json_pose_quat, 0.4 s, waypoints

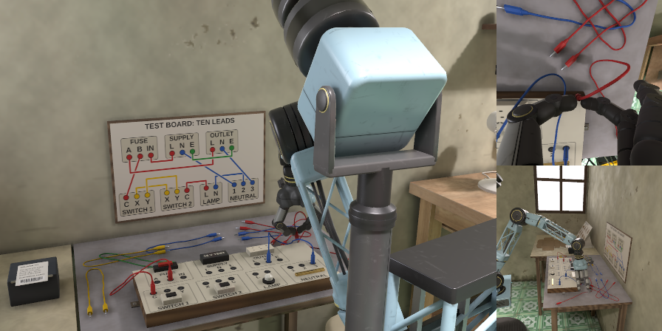R 667 -244 891, 7 -13 -99, -20 -97 11, 5, tips 0 -16 158, 30 103 172, 0 12 161, -30 103 172. Camera -469 645 1519, 82 -51 -27, -53 -85 0
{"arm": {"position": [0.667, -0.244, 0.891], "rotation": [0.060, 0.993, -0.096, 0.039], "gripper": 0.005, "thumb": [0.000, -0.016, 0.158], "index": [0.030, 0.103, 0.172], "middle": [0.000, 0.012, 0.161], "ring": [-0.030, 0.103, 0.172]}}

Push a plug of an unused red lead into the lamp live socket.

{"arm": {"position": [0.661, -0.242, 0.891], "rotation": [0.045, 0.990, -0.101, -0.087], "gripper": 0.000, "thumb": [0.000, -0.013, 0.156], "index": [0.030, 0.100, 0.173], "middle": [0.000, 0.008, 0.158], "ring": [-0.030, 0.101, 0.173]}}
